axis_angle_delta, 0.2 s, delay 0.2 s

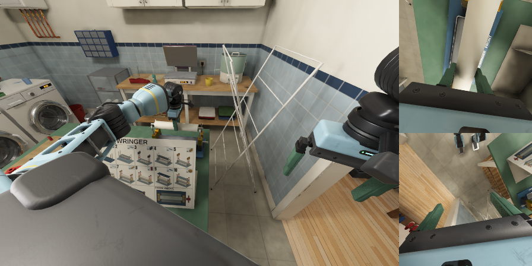R 347 -115 1193, 0 0 -100, 0 100 0, 110. L 588 428 985, -1 1 -100, -94 -34 0, 43. Base. Head 27 40. Camera 105 39 1441, 68 35 -64, 45 -89 0

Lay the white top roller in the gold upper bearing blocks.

right position: -0.1 -0.1 0.0
left position: -0.1 0.0 -1.4; rotation: 0.05 -0.13 -0.99 0.3; gripper: 3.2
